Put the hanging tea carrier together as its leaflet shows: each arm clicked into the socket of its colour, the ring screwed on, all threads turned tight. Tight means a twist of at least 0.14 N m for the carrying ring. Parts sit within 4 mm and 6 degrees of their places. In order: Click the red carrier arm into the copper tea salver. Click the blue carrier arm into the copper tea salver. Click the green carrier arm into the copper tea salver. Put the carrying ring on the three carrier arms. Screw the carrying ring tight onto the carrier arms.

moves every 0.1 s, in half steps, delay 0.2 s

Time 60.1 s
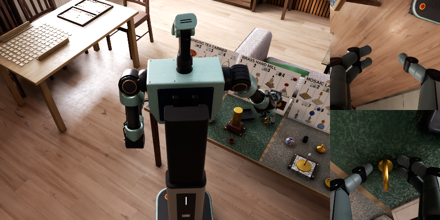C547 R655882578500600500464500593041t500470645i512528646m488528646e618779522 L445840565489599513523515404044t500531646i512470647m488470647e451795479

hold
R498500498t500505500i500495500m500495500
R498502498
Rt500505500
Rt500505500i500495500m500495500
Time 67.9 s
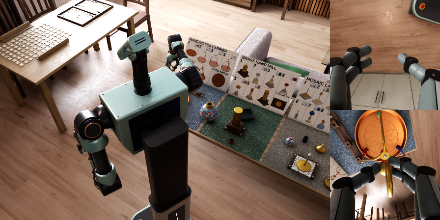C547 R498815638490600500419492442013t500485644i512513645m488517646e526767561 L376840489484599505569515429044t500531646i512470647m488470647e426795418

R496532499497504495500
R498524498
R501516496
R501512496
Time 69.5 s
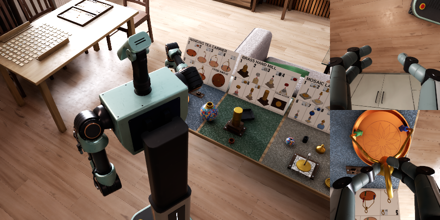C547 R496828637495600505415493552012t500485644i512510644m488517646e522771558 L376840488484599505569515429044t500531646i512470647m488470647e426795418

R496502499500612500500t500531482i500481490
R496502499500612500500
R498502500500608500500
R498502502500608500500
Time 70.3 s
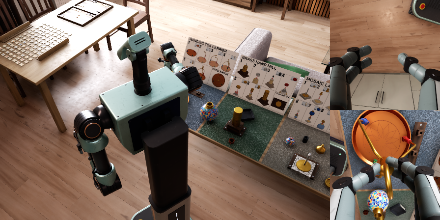C547 R495828638506600504556493583011t500485644i512509644m488517646e516769560 L376840488484599505569515429044t500531646i512470647m488470647e426795418

R502502500500610500500
R502502500500608500500i500483492m500466481
R502502498500608500500
R502502498500608500500
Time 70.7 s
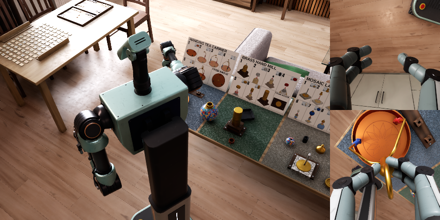C547 R495828639507600499599493515011t500485644i512509644m488517646e513765563 L376840489484599505569515429044t500531646i512470647m488470647e426795418

R503502497500610500500
R503502497500610500500
R503500497500602500500
R501494496500564500500
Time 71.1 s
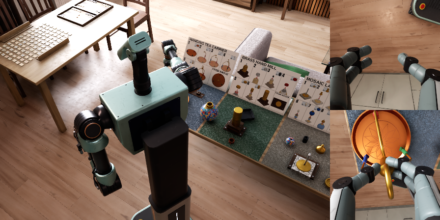C547 R496828639504600494579493440011t500485644i512509644m488517646e512760566 L376840488484599505569515429044t500531646i512470647m488470647e426795418

R499486496
hold
R498486498
hold
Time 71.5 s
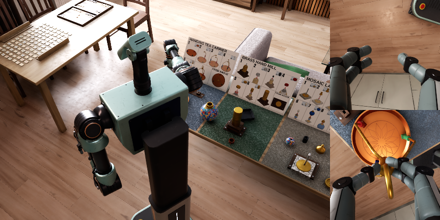C547 R497828639501600492542492409011t500485644i512509644m488517646e514760566 L376840489484599505569515429044t500531646i512470647m488470647e426795418

hold
hold
hold
hold
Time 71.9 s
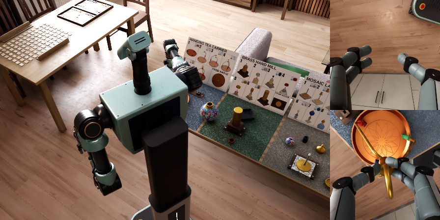C547 R496827639501600492542493409011t500485644i512509644m488517646e514761566 L376840489484599505569515429044t500531646i512470647m488470647e426795418

hold
Rt500517493i500492497m500481492
R499492496t500499500i500499500m500499500
Rt500499500i500501500m500501500
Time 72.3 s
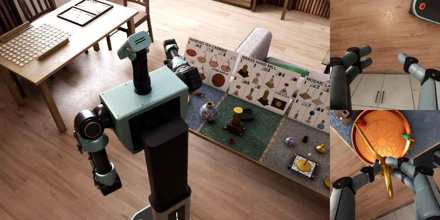C547 R497827640501600492542493409011t500485644i512509644m488517646e514761566 L376840489484599505569515429044t500531646i512470647m488470647e426795418

R499490494502498500500t500498500i500502500m500503500
R498474491508486502500t500498499i500503499m500503499
R497460487514470503500
R502448490510442502500m500500499
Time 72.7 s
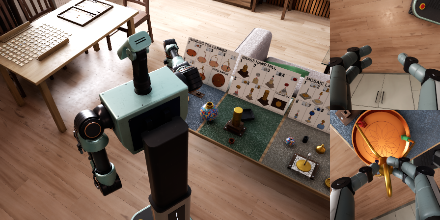C547 R497826640501600493542494410017t500482645i512511645m488521647e514761566 L376840489484599505569515429044t500531646i512470647m488470647e426795418

R506440501502414500500t500498501i500506501m500500501
R503452505500396500500t500498501i500507502m500500501
R497474503500390500500t500497501i500507502
R494490499498388500500i500505501
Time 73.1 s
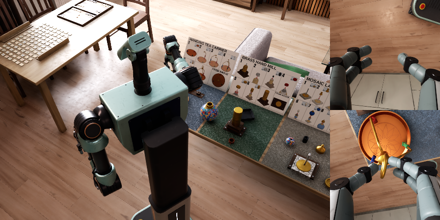C547 R497816639500600500576500434020t500480644i512514645m488521646e519765563 L376840488484599505569515429044t500531646i512470647m488470647e426795418

R493496496498390500500
R495498495500388500500
R495496495502390502500
R495498493500390502500
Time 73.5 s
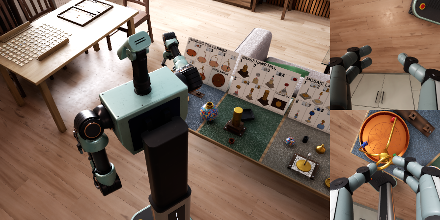C547 R496813640500600499599500513026t500478645i512521646m488522647e518764564 L376840489484599505569515429044t500531646i512470647m488470647e426795418

R497498493500388500500
R497498493500388500500
R498498491500386500500
R500498492500388500500
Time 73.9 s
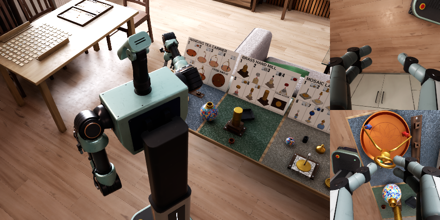C547 R495813639500600500558500582027t500478645i512522646m488522647e518764564 L376840489484599505569515429044t500531646i512470647m488470647e426795418

R500498490500388500500
R502496490500388500500
R504496493500388500500
R505496495500388500500
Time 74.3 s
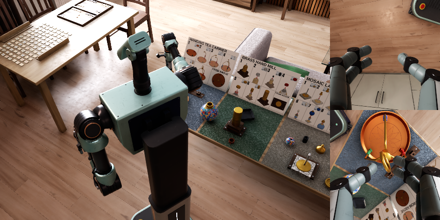C547 R495813638500600500477500597027t500478645i512522646m488522647e519766563 L376840489484599505569515429044t500531646i512470647m488470647e426795418

R506498493500388500500
R506498493500388500500
R505498495500388500500
R505498497500388500500
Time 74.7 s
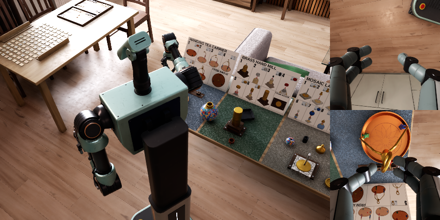C547 R495813637500600500412500547027t500478645i512522646m488522647e520766562 L376840489484599505569515429044t500531646i512470647m488470647e426795418

R504498499500388500500
R504496499500388500500
R504496501500388500500
R504498501500390500500
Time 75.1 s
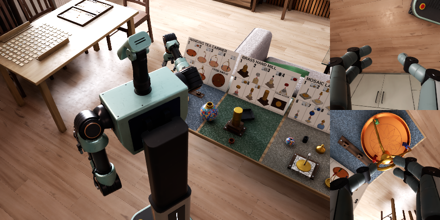C547 R497813637500600500406500466027t500478645i512522646m488522647e521767562 L376840489484599505569515429044t500531646i512470647m488470647e426795418

R503498503500388500500
R503496503500390500500
R502496502500390500500
R500498500500428500500
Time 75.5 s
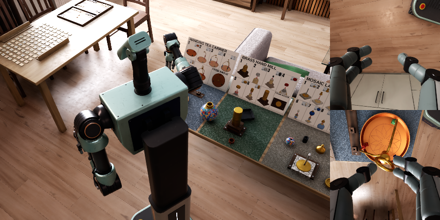C547 R497813638500600500462500407027t500478645i512522646m488522647e521766562 L376840489484599505569515429044t500531646i512470647m488470647e426795418

R500498498500474500500
hold
hold
R497522497500524500500
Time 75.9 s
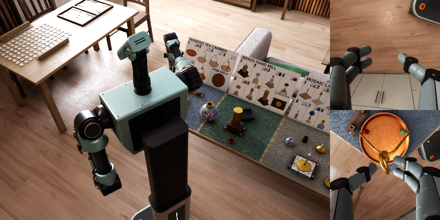C547 R498813638500600500515500401027t500478645i512522646m488522647e520765563 L376840489484599505569515429044t500531646i512470647m488470647e426795418

R495542497500552500500
R495532493502578500500
R497508493502598500500
R500498492500608500500
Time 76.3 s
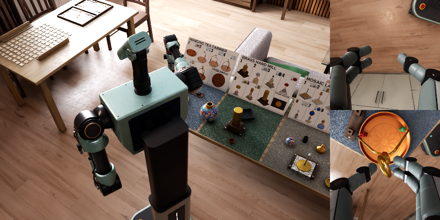C547 R497818638500600499496499400027t500478645i512522646m488522647e519766563 L376840489484599505569515429044t500531646i512470647m488470647e426795418

R498498491500612500500t500499501
R495498493500610500500
R495498495500612500500
R495498495500612500500
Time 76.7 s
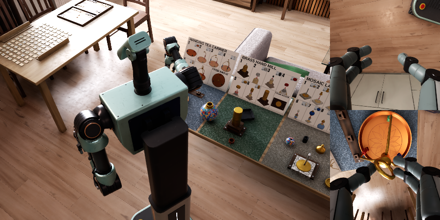C547 R497819637500600500426500432028t500477645i512522646m488522647e520767561 L376840489484599505569515429044t500531646i512470647m488470647e426795418

R495498497500612500500
R494498499500612500500
R494496499500614500500t500501499m500500499
R496498499500612500500t500502499
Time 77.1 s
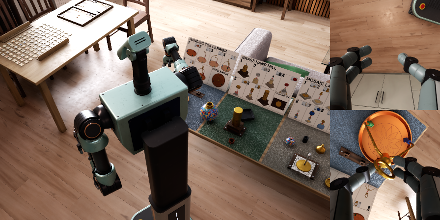C547 R495819637500600500400500509029t500476646i512522646m488522647e519768561 L376840489484599505569515429044t500531646i512470647m488470647e426795418

R496498501500612500500
R495498503500614500500
R497496503500614500500m500499500
R499496504500618500500
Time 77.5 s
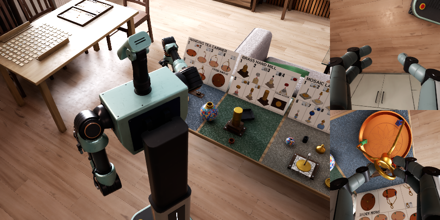C547 R494819638500600500441500581029t500476645i512522646m488523646e518767562 L376840489484599505569515429044t500531646i512470647m488470647e426795418

R501498504502618500500
R502498502502616498500
R504498501500616498500
R505498503500616500500
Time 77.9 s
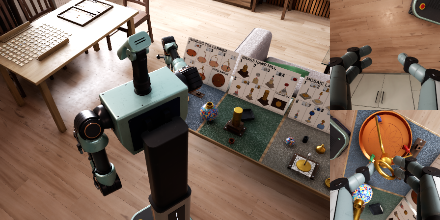C547 R494819639500600500525500597028t500476645i512522646m488522646e517765563 L376840489484599505569515429044t500531646i512470647m488470647e426795418

R506498508500618500500m500499500
R510496509500618500500
R515496507500616500500
R519498504502620500500t500502499
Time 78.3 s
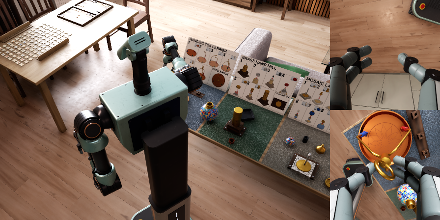C547 R495819640500600499591500542028t500477645i512522646m488522646e517764564 L376840489484599505569515429044t500531646i512470647m488470647e426795418

R523498497502616498500t500502500
R524498487500612500500
R519498480500610500500
R515494479500592500500
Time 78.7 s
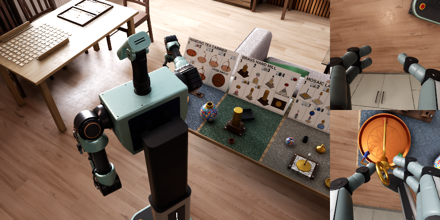C547 R498819642500600500591500458028t500477645i512522646m488522646e519764564 L376840489484599505569515429044t500531646i512470647m488470647e426795418

R500478492500536500500
R483466504500476500500
R472468504498426500500
R473478500498398500500t500499500
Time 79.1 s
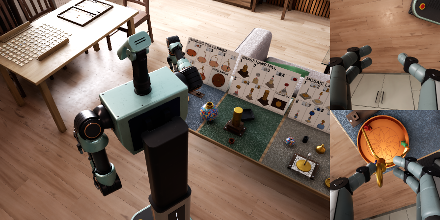C547 R501818639500600500552500415027t500477646i512522646m488522646e523766562 L376840489484599505569515429044t500531646i512470647m488470647e426795418

R482486498500386500500
R491494496500386500500
R495496497500386500500
R495496497502386502500
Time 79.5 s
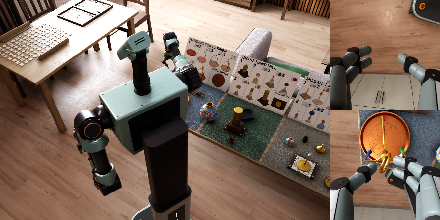C547 R496813640500600500594500467027t500477646i512522646m488522646e518764564 L376840489484599505569515429044t500531646i512470647m488470647e426795418

R495498495500386502500
R495498495500384500500
R495498495500386500500
R498498491500388500500
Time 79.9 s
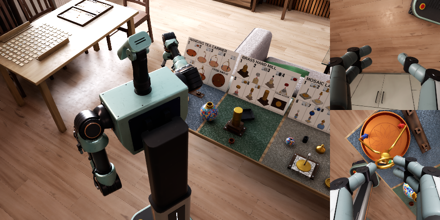C547 R495813640500600500587500550028t500477646i512522646m488522646e518764564 L376840489484599505569515429044t500531646i512470647m488470647e426795418

R498496491502386500500
R500496492502386500500
R502498490500384500500
R502498490498386500500
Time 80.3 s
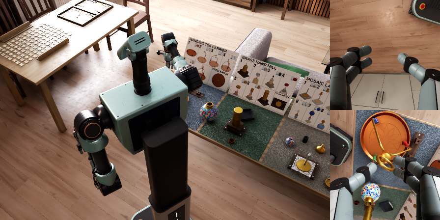C547 R494813639500600500529500596028t500477646i512522646m488522646e518765563 L376840489484599505569515429044t500531646i512470647m488470647e426795418

R504498493500384500500
R504498493500386500500
R506498493500384500500
R505498495500386500500
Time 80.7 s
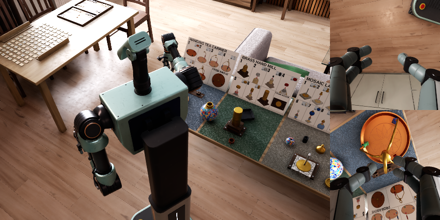C547 R494813638500600500438500578028t500477646i512522646m488522646e519766562 L376840489484599505569515429044t500531646i512470647m488470647e426795418

R507498495500386500500
R507498497500384500500
R506496499500384500500
R504496501500386500500
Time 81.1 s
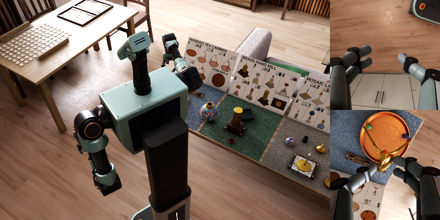C547 R496813637500600500400500503028t500477646i512522646m488522646e520767562 L376840489484599505569515429044t500531646i512470647m488470647e426795418

R504498501500388500500
R504498501500390500500
R502496500500390500500
R502496502500398500500
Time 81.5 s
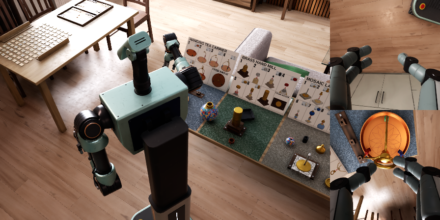C547 R497813638500600500433500426028t500477646i512522646m488522646e520766562 L376840489484599505569515429044t500531646i512470647m488470647e426795418

R500498500500434500500
R500498498502474500500
hold
R501496496500500500500
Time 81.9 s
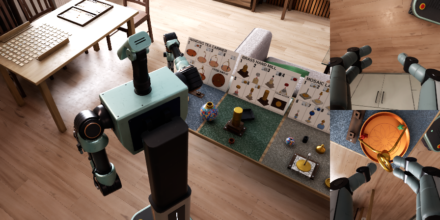C547 R497813639500600499496499400028t500477646i512522646m488522646e520765563 L376840489484599505569515429044t500531646i512470647m488470647e426795418

hold
R500500498500502500500
R498522498500520500500
R499542496500546500500
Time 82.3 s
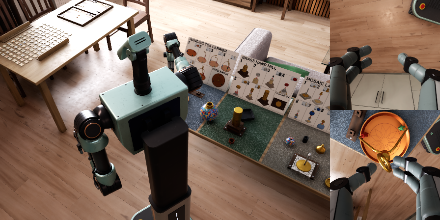C547 R497813638500600500498500400028t500477646i512522646m488522646e520765563 L376840489484599505569515429044t500531646i512470647m488470647e426795418

R499532494500576500500
R498510491500600500500
R496500491500610498500
R495498493500612498500
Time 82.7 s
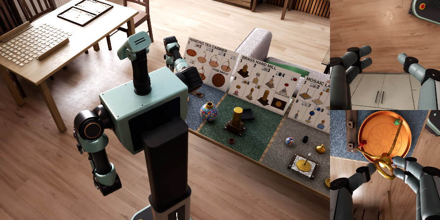C547 R497819638500600499456499410028t500477646i512522646m488522646e520766562 L376840489484599505569515429044t500531646i512470647m488470647e426795418

R495498495500614500500
R495498495500614500500
R495498497500614500500
R494498499500614500500
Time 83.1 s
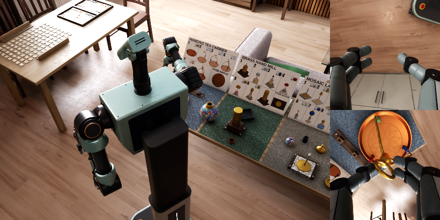C547 R496819637500600500403500475028t500476646i512522646m488522646e519767561 L376840489484599505569515429044t500531646i512470647m488470647e426795418

R494498499500616500500
R496498501500616500500
R496498501500612500500
R496498501500612498500t500501499
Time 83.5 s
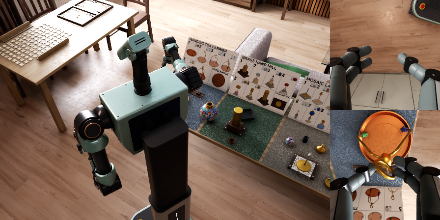C547 R495820637500600499418500557028t500476646i512522646m488522646e518767562 L376840489484599505569515429044t500531646i512470647m488470647e426795418

R497498503500614498500
R499498504502616500500
R502496502502612500500m500500501
R502496502500614500500t500502500
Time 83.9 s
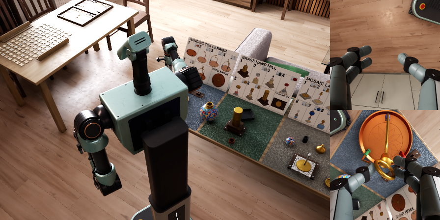C547 R494820638500600499489501599028t500476645i512522646m488522646e517766562 L376840489484599505569515429044t500531646i512470647m488470647e426795418

R503498503500614500500
R503498503500614500500
R507498506500616500500m500499499
R508498510500612498500
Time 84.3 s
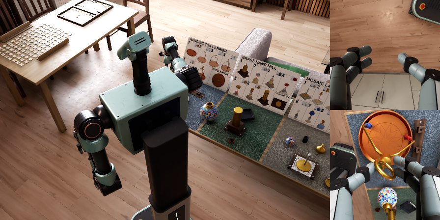C547 R494820640500600499568501573028t500477645i512522646m488523647e517765563 L376840489484599505569515429044t500531646i512470647m488470647e426795418

R512498509500616498500
R518498504502614500500t500501500
R523498499502612500500
R525498491500612500500
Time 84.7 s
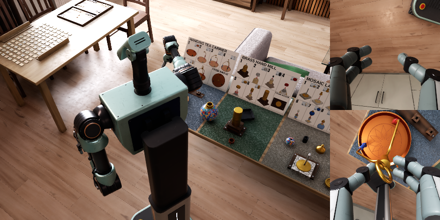C547 R496820642500600499600500496027t500477645i512522646m488521646e516763565 L376840488484599505569515429044t500531646i512470647m488470647e426795418

R522498483500614500500
R517496477500606500500
R503484486t500502500
R487468501498492500500
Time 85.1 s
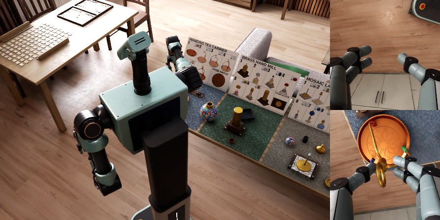C547 R501820640500600500563500423028t500476646i512522646m488521646e521765563 L376840489484599505569515429044t500531646i512470647m488470647e426795418

R474466504500438500500
R471474502500402500500t500499500
R480484499500390500500
R488492497500384500500
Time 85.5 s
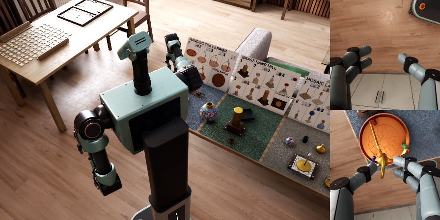C547 R498815640500600500574500433026t500478646i512522646m488521646e520765563 L376840489484599505569515429044t500531646i512470647m488470647e426795418

R493496496500384500500
R495496497500384500500
R495498495500386500500
R495498495500386500500
